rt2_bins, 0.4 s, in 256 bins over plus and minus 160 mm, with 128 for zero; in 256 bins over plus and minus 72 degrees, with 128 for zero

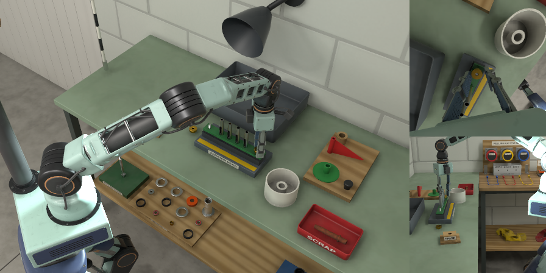R 650 32 893, 0 0 -100, -38 -92 0, 38. Base. Camera 45 -849 2025, 29 64 -71, 91 -42 -1

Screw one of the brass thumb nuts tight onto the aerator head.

0 128 128 128 128 127 196 214 128 128 128
